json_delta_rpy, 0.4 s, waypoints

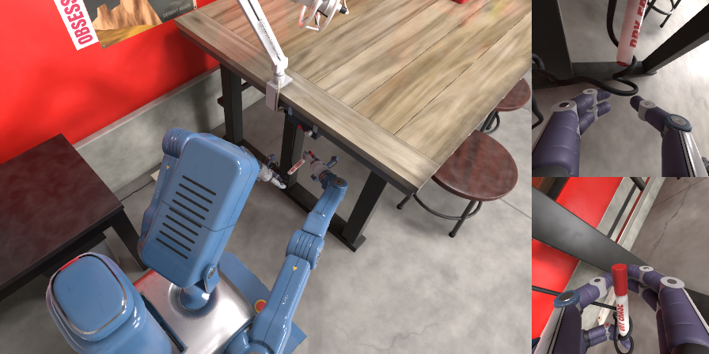R 762 187 383, 40 87 -29, 48 -47 -74, 14, tips 0 -16 145, 12 14 146, -12 15 147. L 633 213 283, 50 -46 -73, -29 -89 36, 26, tips 0 22 146, 12 -21 147, -12 -21 146. Camera -26 -311 1491, 43 40 -81, 71 -70 3

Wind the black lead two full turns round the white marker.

{"right": {"position": {"x": -5.6, "y": 2.3, "z": -5.5}, "rotation": {"roll": 0.0, "pitch": 0.5, "yaw": 1.5}, "grip": 0.00, "thumb": {"thumb_x": 0.0, "thumb_y": 9.0, "thumb_z": -3.3}, "index": {"index_x": 0.0, "index_y": -6.9, "index_z": -2.6}, "middle": {"middle_x": 0.0, "middle_y": -7.4, "middle_z": -2.5}}, "left": {"position": {"x": -0.1, "y": -0.1, "z": 0.0}, "thumb": {"thumb_x": 0.0, "thumb_y": 0.0, "thumb_z": 0.5}, "index": {"index_x": 0.0, "index_y": -0.3, "index_z": -0.8}, "middle": {"middle_x": 0.0, "middle_y": 0.1, "middle_z": 0.1}}}
